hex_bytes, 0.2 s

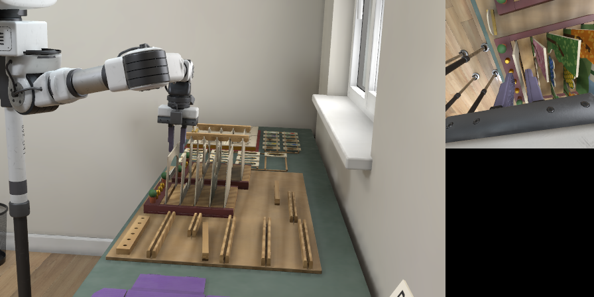R -121 372 1667, -4 100 0, 100 4 -8, 20. Base. Camera 526, 1 22 98, 100 -3 0

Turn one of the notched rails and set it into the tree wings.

7FF80E6DB80180181CB56800800800
